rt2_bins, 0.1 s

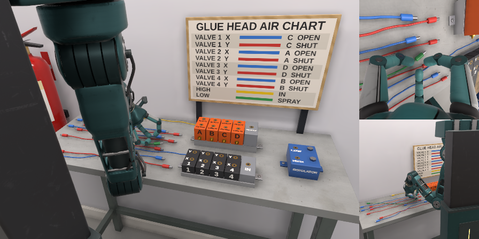R 384 165 30, 30 -40 -87, -45 -86 25, 23, tips 0 -20 136, 17 10 137, -17 10 136. Base. Camera -194 -362 534, 72 50 -48, 54 -84 -5

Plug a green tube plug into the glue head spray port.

0 129 125 124 130 130 130 222 128 130 127 126 126 126 130 126 127 128 128 128
